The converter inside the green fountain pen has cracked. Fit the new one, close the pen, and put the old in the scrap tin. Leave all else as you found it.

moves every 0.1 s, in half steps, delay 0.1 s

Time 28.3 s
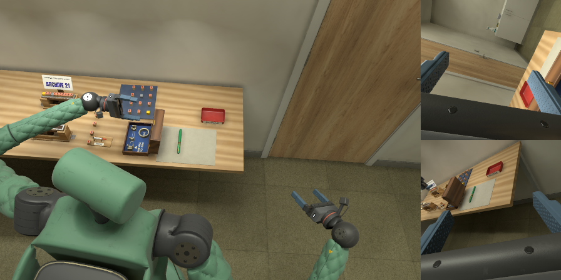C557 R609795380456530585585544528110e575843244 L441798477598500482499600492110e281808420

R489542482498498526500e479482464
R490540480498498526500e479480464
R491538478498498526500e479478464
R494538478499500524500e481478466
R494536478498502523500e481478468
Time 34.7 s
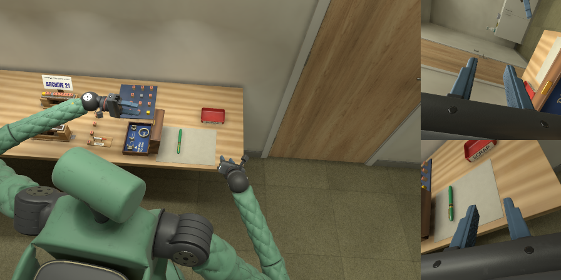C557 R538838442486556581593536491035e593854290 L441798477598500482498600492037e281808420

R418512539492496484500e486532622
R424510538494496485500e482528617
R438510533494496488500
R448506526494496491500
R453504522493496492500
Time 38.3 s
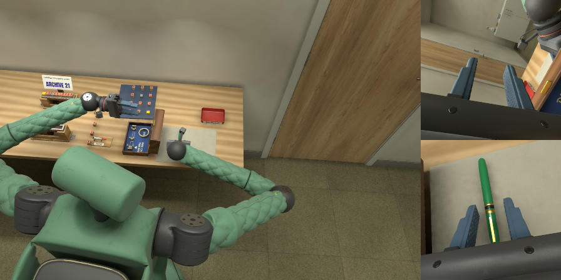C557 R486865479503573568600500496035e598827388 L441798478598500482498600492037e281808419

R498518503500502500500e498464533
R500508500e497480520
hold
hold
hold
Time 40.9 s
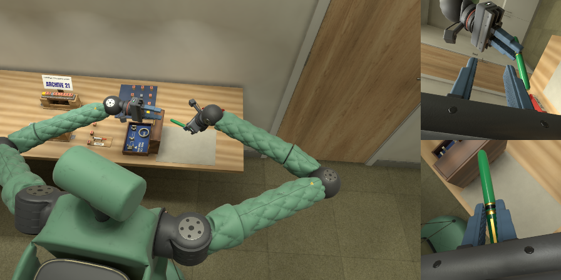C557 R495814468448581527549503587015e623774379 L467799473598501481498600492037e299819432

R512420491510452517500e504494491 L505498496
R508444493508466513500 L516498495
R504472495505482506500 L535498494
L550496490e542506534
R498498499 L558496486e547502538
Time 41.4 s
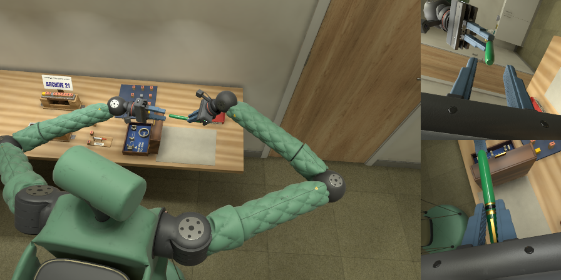C557 R497798467433573512518500598015e626771374 L473799472598500481498600492037e302820435

L558496486e550504537
R500496497500500500500 L554496488e548504533
L541498488e541504526
R497496498 L523496492e525502516
L509498494e517506508
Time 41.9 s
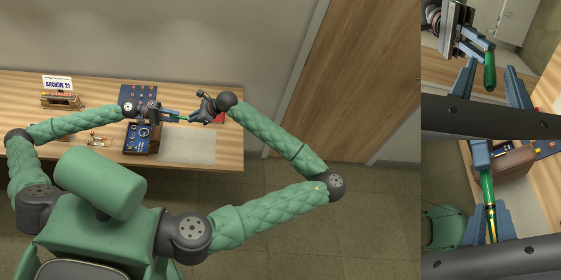C557 R498798467433573512518500598015e626771374 L487799469598501481498600492037e313819444

Le510508503
hold
hold
L498496499
hold
hold
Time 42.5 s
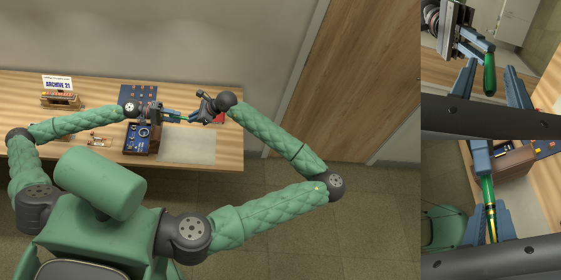C557 R498798467433573512518500598015e626771374 L488799469598501481498600492037e314819445

R494498498 L494496498
hold
hold
hold
L500498497
L501498496500500497462
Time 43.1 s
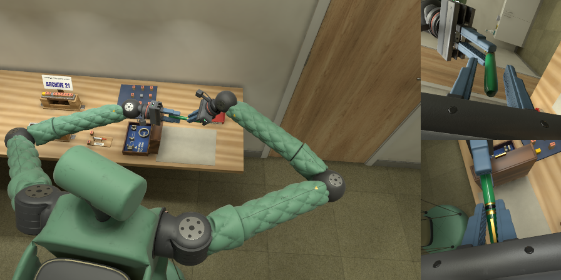C557 R497799467433573512518500598015e625771374 L487799469598501481498600492037e314819444

hold
L498496499500500500500
hold
hold
hold
L498498496492500501500
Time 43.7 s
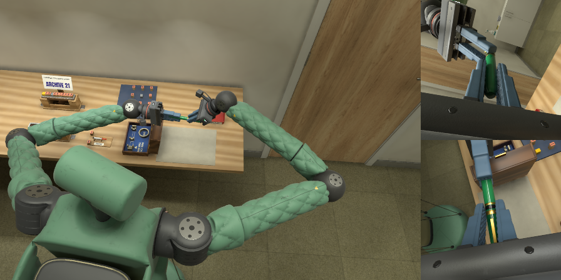C557 R497799467433573512518500598015e625771374 L488799469598500481499600492015e314819444

L498498496454500508500e499478512
L497498498415500516500
L498496499397502520500
L498498499392500521500e495446524
L498498499394500521500
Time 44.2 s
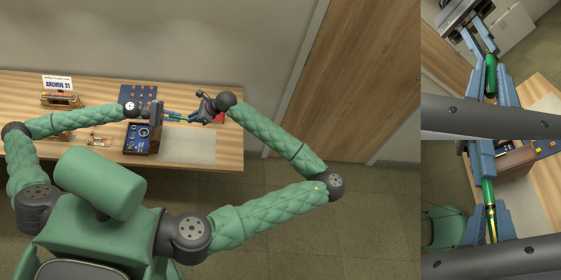C557 R497799467433573512518500598015e625771375 L488799469598499481488574434015e312811447

L497498498393500519500e499446522
L497498498393500519500
L498498496394502521500
L498498496392502521500
L498498496394502521500e507446520
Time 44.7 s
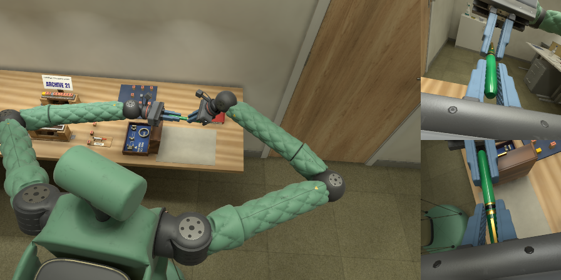C557 R497799467433573512518500598015e625771375 L488798469598498482482479404015e310797452

L498498496394502521500
L498498496396502519500
L498498496393502519500
L498498496394504521500e512436521
L498498496396504519500
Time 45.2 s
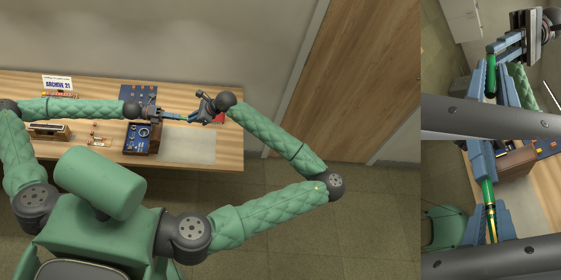C557 R497799467433573512517500598015e625771374 L488799469599499483494405470015e310784456

L499498494393502519500
L498496493394502521500e520430520
L498496493393502519500
L499496494396504519500
L498496496396504519500e527426520
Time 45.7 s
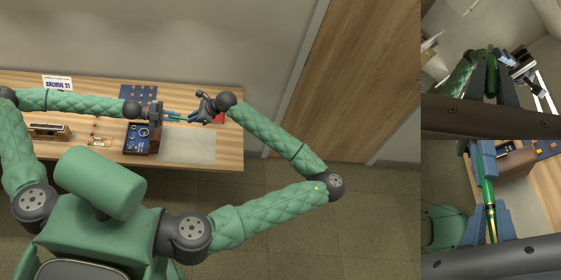C557 R497799467433573512517500599015e625771374 L488799469599500484511426566015e312768459

Re494502511 L498494496396502519500e533420520
L499496494393502519500
L499496494391502518500
L498496496393502519500e539428514
L498496496393502519500e546422515
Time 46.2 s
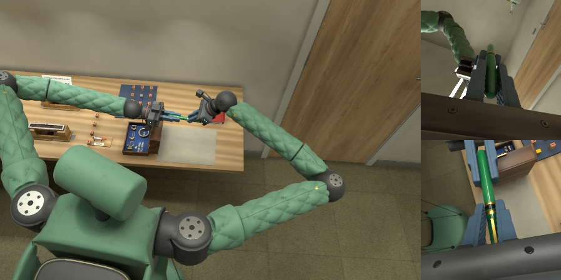C557 R497798467433573512518500598015e626771374 L488799469598500483517520597015e318750462

L498496496400502517500
L498496496439502512500
hold
L497496498498500499500
hold
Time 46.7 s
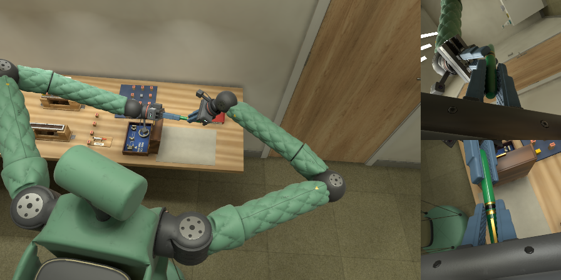C557 R497799467433573512518500598015e625771374 L488799469598501482512571569015e323737464

hold
L500496497500500500512
L500496497
hold
hold
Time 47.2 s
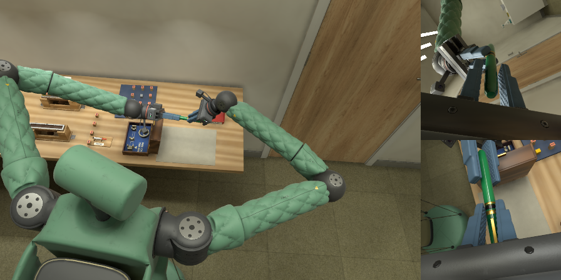C557 R497799467433573512518500598015e626771374 L488799469598500482512571569027e323738464

L497498498508500499500
L497498498546500492500e500518503
L497498498586500485500
L497498498604500481500
L496496499607500481500e482566497
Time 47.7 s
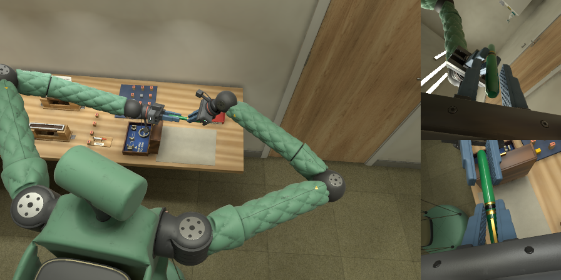C557 R497799467433573512518500598015e625771375 L488799468598501482517534593027e321743463

L497498498607500481500
L500498497606500479500e490564497
L500498497607500481500
L498498499608500479500
L496498499606500479500
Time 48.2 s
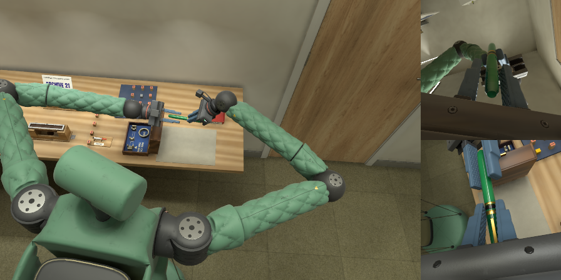C557 R497799467433573512518500598015e625771374 L488799468598500482514435575027e314761461

L497496498607500481500e492560491
L498496496608498479500e496556492
L497498498606500479500
L497498498604500481500
L498496499606500479500
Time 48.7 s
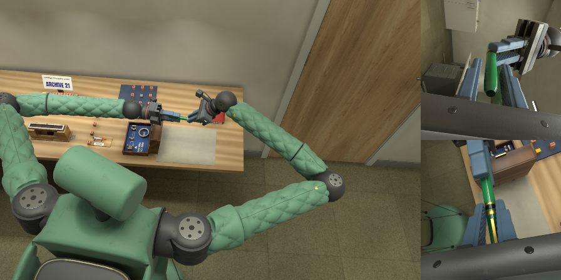C557 R497799467433573512518500598015e625771374 L488799469598500482497402482027e311776457

L498498499606500479500
L497498498607498481500
L497496498606498479500e506552489
L497496498607500481500
L498498499604500481500
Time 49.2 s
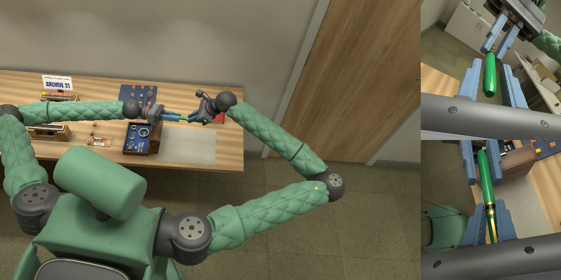C557 R497799467433573512518500598015e625771374 L488799469598499482483466408027e310790454

L500498497606500479500
L498498496606500479500
L497498498602500481500e511556486
L497498498560500490500
L500496497521500496500
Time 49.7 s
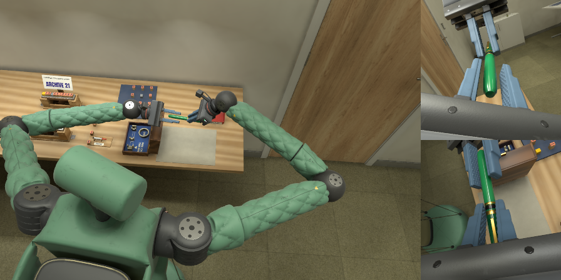C557 R497799467433573512518500598015e625771374 L487799469598500481485558420027e311804449

hold
L497498498498500499473
L497498498
hold
hold
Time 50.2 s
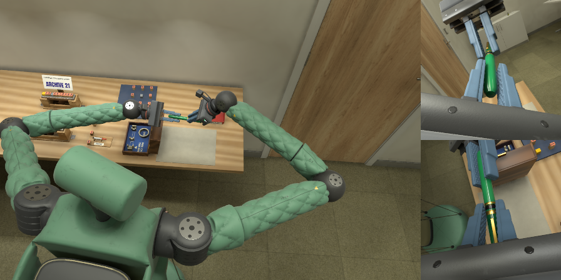C557 R497799467433573512518500598015e625772374 L488799469598499482486561422015e311806449

L498498496493500502500
L498496496456502509500
L498496496414502515500
L498498496396502519500
L497498498394502521500e504446521
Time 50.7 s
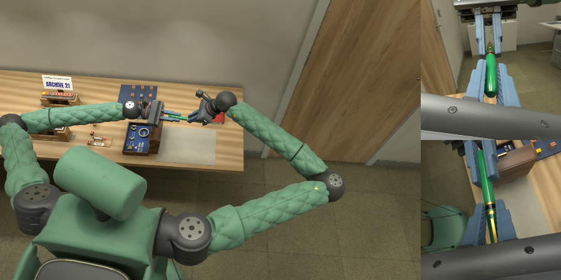C557 R497799467433573512518500598015e625772374 L487799469598498482483521404015e310802450

L497498498392502521500
L498498496392502521500
L496498495392502521500e506444519
L495496496393502519500
L497498498390502520500
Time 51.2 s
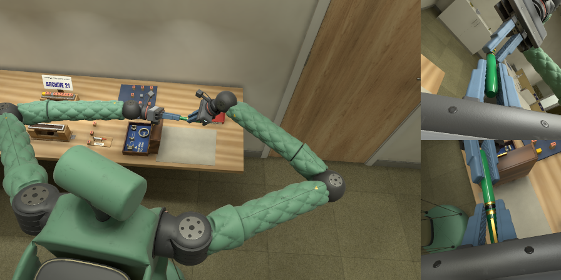C557 R497799467433573512518500598015e625771374 L487799469599499483488426434015e310788454

L498498496393504519500e512438521
L496496495394504521500
L496496495394502521500
L495496496393502519500
L495498496391504518500e523430520
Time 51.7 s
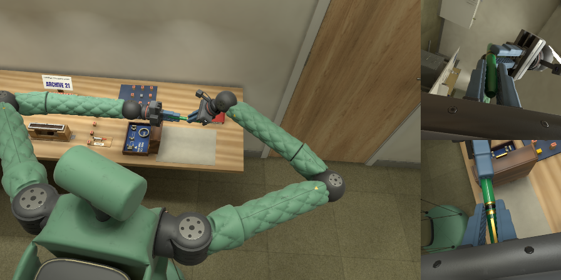C557 R497799467433573512517500598015e625772374 L487799469599500484505405530015e311774458

L495496496391504518500
L497496498393502519500
L498496496394502521500e530424517
L495496496393502519500e537416518
L495496496390502520500
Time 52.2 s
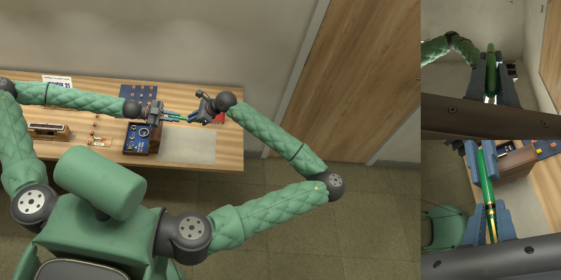C557 R497799467433573512517500598015e625772374 L487799469599500483517477596015e315757461

L495498496390502520500
L495496496393502519500e543424512
L495496496401502518500
L497496498439502512500
L495496496478502503500
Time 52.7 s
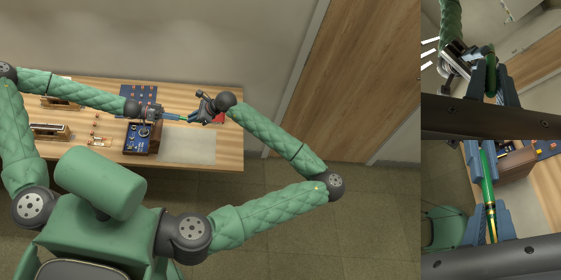C557 R497799467432573512517500598015e625772375 L487799469598500483512568572015e322739463

hold
hold
L497498498500500500500
hold
hold
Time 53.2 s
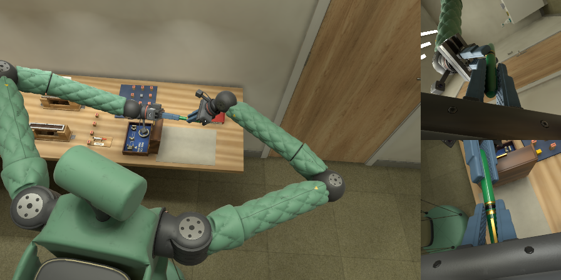C557 R497799467433573512517500598015e625772375 L487799469599500483512572569015e322738463

L497496498
L497496498502500501512
hold
hold
hold
L498496499504502498500
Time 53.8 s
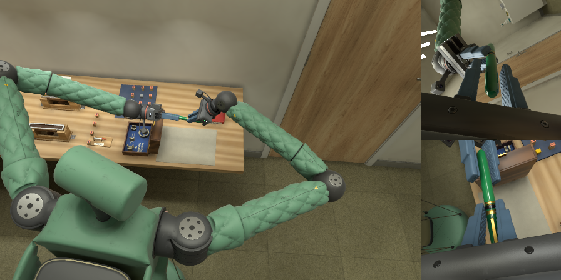C557 R497799467433573512518500598015e625772374 L487799469599501483511571569027e322738463

L500498497538504493500
L498498496581502486500e493542502
L497498498602500481500
L497496498604500481500
L497498498608500479500e482564497
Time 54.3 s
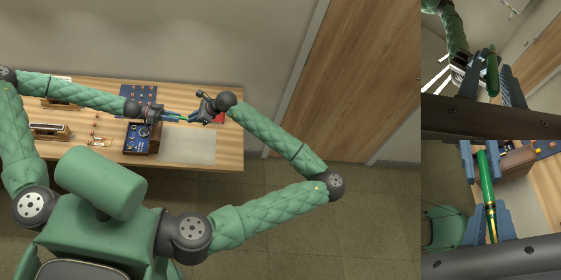C557 R497799467433573512518500598015e625771375 L487799468598501482517528594027e319745462

L498498499606500479500
L500498497607500481500
L500496497606500479500
L497496498606500479500e489564492
L497498498606498479500
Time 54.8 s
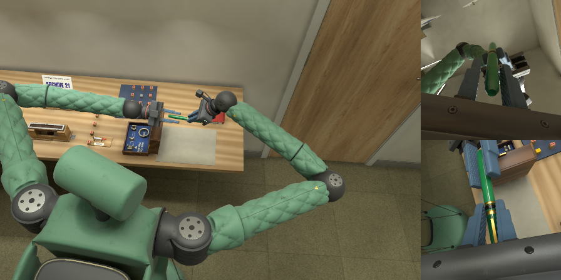C557 R497799467433573512518500598015e625771374 L487799468598500482515438577027e313764460

L498496499606498479500e498556493
L498498499607500481500
L498496499607500481500
L497496498606500479500
L497498498606500479500
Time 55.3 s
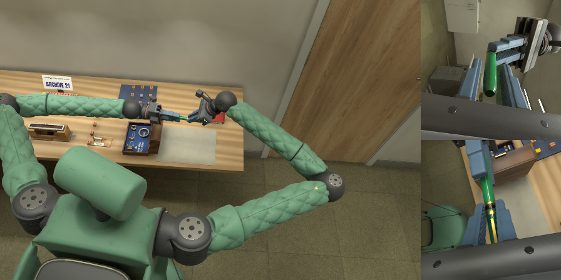C557 R497799467433573512518500598015e625772374 L487799468598500482495403476027e310779457

L498498499606500479500
L500498497606500479500e507554490
L498498496603500480500
L498498496606500479500
L498498499607498481500
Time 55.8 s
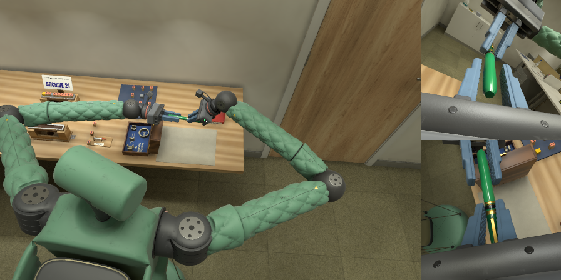C557 R497799467433573512518500598015e625771374 L487799468598499481482471406027e310793453

L498496499606498479500e510554487
L498496496602500481500
L500498497570500487500
L498496499526500495500
hold
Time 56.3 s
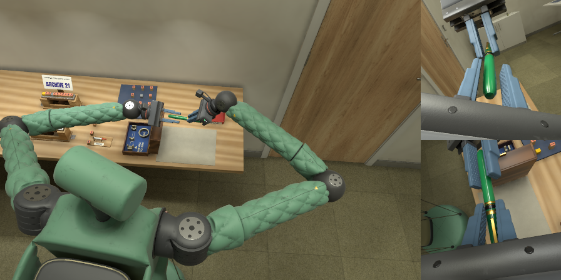C557 R497799467433573512518500598015e625772374 L488799468598500481485559421027e311805449

L497496498500500500473
L498498496
hold
hold
L498498496497502500500
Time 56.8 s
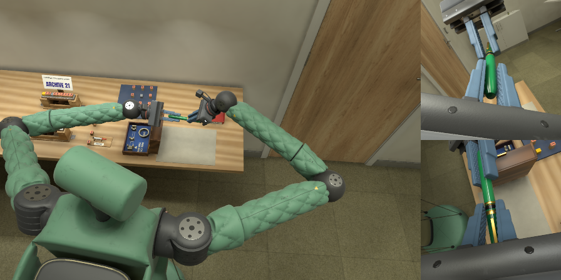C557 R497799467433573512518500598015e625772374 L487799468598499482486561422015e311805449

L498498496462502507500
L498498496419502514500
L498498496398502519500
L498498496394502521500
L498498496393502519500e502442521
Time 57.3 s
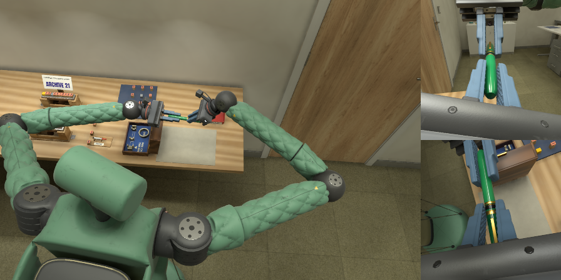C557 R497799467433573512518500598015e625772375 L487799469598498482483514403015e310800451

L498498496392502521500
L496498495392504521500
L496498495393504519500
L496498495390504520500
L496496495392502521500
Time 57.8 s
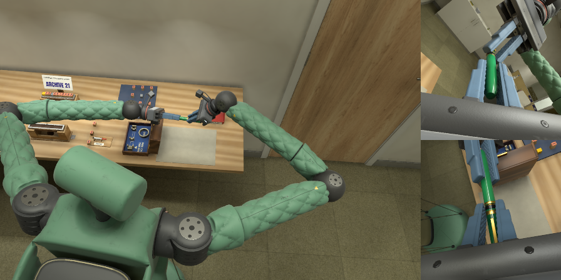C557 R497799467433573512517500598015e625772375 L487799469599499483488422438015e310786455

L496496495390502520500
L496498495391502518500e516436519
L495498496393504519500
L497496498393504519500
L498496496392502521500
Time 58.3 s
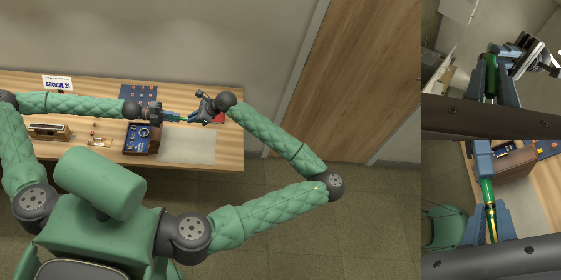C557 R497799467433573511517500599015e625772375 L487799469599499483505407535015e311771458

L496496495392502521500
L495496496390502520500
L495498496392502521500e532418517
L495498496393502519500
L495498496393502519500e539416514
